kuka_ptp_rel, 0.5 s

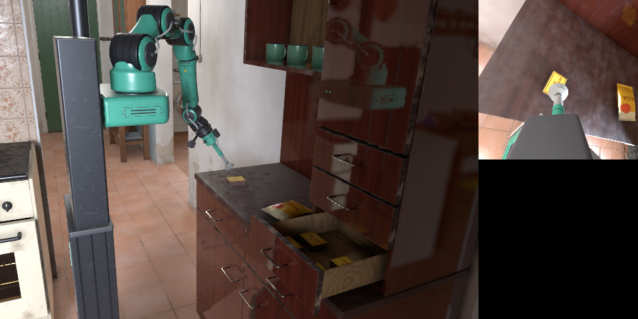R joints -46 56 30 82 83 -31 -67, 479 235 41, 54 -18 -82, 34 -85 41, 40. Torso joints 914. Camera -168 -1132 562, 43 85 -31, 90 -44 4

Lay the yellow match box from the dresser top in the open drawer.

PTP_REL {A1 4.94, A2 6.15, A3 -5.56, A4 -3.11, A5 5.74, A6 6.83, A7 -10.47}
GRIP(0.0)
